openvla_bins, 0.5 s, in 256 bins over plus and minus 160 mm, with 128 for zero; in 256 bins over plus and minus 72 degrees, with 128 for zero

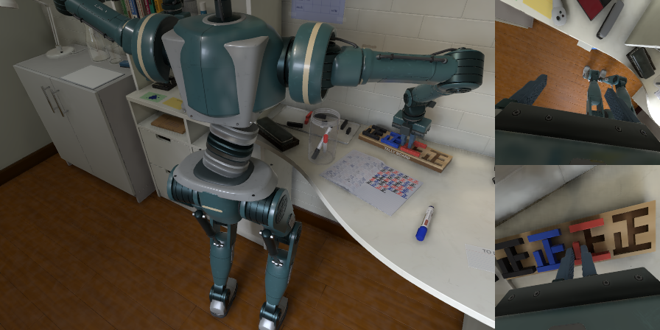R 580 -79 1180, 21 66 72, 69 42 -58, 14. L -247 -427 1185, 5 78 63, 92 20 -33, 110. Base. Camera 756, -5 -78 -63

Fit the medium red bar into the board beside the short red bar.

101 103 137 126 125 128 45 128 128 128 128 128 128 255 128 128 128
